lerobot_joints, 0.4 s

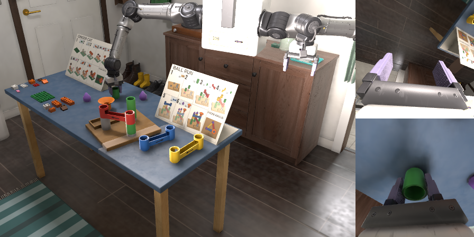R joints 53 92 -107 92 89 -36 -58, 238 -642 45, 0 0 -100, 85 -53 0, 46. L joints 136 83 -122 127 103 -99 43, 354 405 420, 0 0 -100, 0 -100 0, 94. Torso joints 441. Base. Camera 1674 603 915, -76 -43 -50, -49 87 -1
{"right_j1.pos": 52.9, "right_j2.pos": 92.1, "right_j3.pos": -107.1, "right_j4.pos": 91.8, "right_j5.pos": 89.4, "right_j6.pos": -35.7, "right_j7.pos": -58.0, "right_grip.pos": 48, "left_j1.pos": 136.3, "left_j2.pos": 83.3, "left_j3.pos": -121.6, "left_j4.pos": 127.2, "left_j5.pos": 102.7, "left_j6.pos": -98.5, "left_j7.pos": 43.5, "left_grip.pos": 100, "t1.pos": 440.7, "forward.pos": 0.0, "left.pos": 0.0, "turn_left.pos": 0.0}

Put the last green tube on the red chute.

{"right_j1.pos": 53.2, "right_j2.pos": 92.5, "right_j3.pos": -106.7, "right_j4.pos": 92.3, "right_j5.pos": 89.2, "right_j6.pos": -36.3, "right_j7.pos": -57.9, "right_grip.pos": 37, "left_j1.pos": 136.3, "left_j2.pos": 83.3, "left_j3.pos": -121.6, "left_j4.pos": 127.2, "left_j5.pos": 102.7, "left_j6.pos": -98.5, "left_j7.pos": 43.5, "left_grip.pos": 100, "t1.pos": 440.7, "forward.pos": 0.0, "left.pos": 0.0, "turn_left.pos": 0.0}
